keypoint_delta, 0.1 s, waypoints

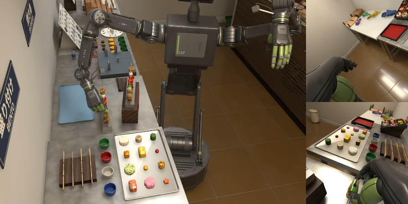R -221 1032 1202, 41 91 10, 24 0 -97, 17, tips 15 23 124, 15 67 125, 7 43 69, -10 41 61, -21 40 55. L 503 608 1060, 0 100 0, 5 0 100, 96, tips 15 12 123, 21 -106 124, 4 -106 125, -13 -107 122, -28 -104 102. Base. Camera 1161, 2 63 78, 100 -3 0

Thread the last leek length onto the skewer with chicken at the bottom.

R500499500501501495498501504t501502500i500498500m500500500r500500500l500500501 L500500499 B499501500
